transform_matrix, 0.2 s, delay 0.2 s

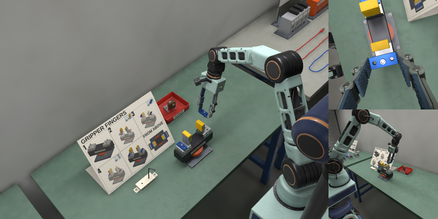R 540 -72 246, -1 27 -96, 100 0 -1, 49. Base. Camera -176 749 1426, 53 -43 -73, -68 -73 -6
matrix: 0.001 1.000 -0.006 0.540 0.963 0.000 0.271 -0.072 0.271 -0.006 -0.963 0.246; gripper: 0.049
base: 0.000 0.000 0.000

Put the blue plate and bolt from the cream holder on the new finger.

matrix: -0.002 1.000 -0.009 0.538 0.964 0.005 0.267 -0.076 0.267 -0.008 -0.964 0.182; gripper: 0.040
